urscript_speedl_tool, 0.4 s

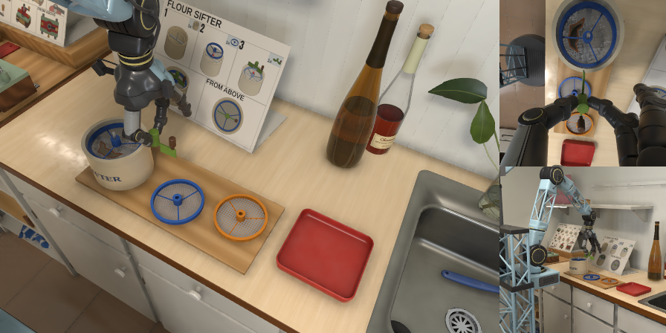R -185 572 575, -1 100 0, 40 1 92, 13, tips 0 -19 175, 30 97 176, 0 17 178, -30 97 176. Camera 770, 3 76 65, 100 -4 0

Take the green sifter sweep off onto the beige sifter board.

speedl(in_tool([-0.219, -0.006, 0.094, 0.00, 0.00, 0.00]), a=5)
rq_move(254)
set_thumb([0.000, 0.000, 0.000])
set_index([0.000, 0.000, 0.000])
set_middle([0.000, 0.000, 0.000])
set_ring([0.000, 0.000, 0.000])
